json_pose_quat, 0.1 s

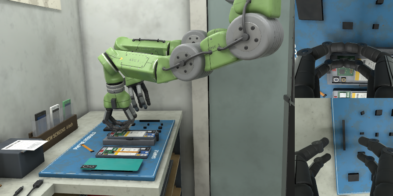R 457 -279 83, -28 5 -96, 1 100 5, 56, tips 18 -36 147, 18 36 146, -18 36 147, -18 -36 146. L 497 -80 41, 0 -20 -98, -100 0 0, 0, tips 18 7 130, 18 -6 131, -18 -6 130, -18 6 130. Base. Camera 194 910 349, 20 -96 -19, -98 -19 -5
{"right": {"position": [0.457, -0.279, 0.083], "rotation": [0.142, 0.001, -0.990, -0.025], "gripper": 0.056, "thumb": [0.018, -0.036, 0.147], "index": [0.018, 0.036, 0.146], "middle": [-0.018, 0.036, 0.147], "ring": [-0.018, -0.036, 0.146]}, "left": {"position": [0.497, -0.080, 0.041], "rotation": [0.073, 0.705, -0.702, 0.073], "gripper": 0.000, "thumb": [0.018, 0.007, 0.130], "index": [0.018, -0.006, 0.131], "middle": [-0.018, -0.006, 0.130], "ring": [-0.018, 0.006, 0.130]}, "base": [0.000, 0.000, 0.000]}

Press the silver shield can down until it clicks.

{"right": {"position": [0.456, -0.278, 0.084], "rotation": [0.141, 0.001, -0.990, -0.024], "middle": [-0.018, 0.037, 0.147]}, "left": {"position": [0.497, -0.079, 0.051], "rotation": [0.074, 0.704, -0.702, 0.074], "gripper": 0.004, "thumb": [0.018, 0.012, 0.130], "index": [0.018, -0.012, 0.131], "middle": [-0.018, -0.012, 0.130], "ring": [-0.018, 0.012, 0.130]}}
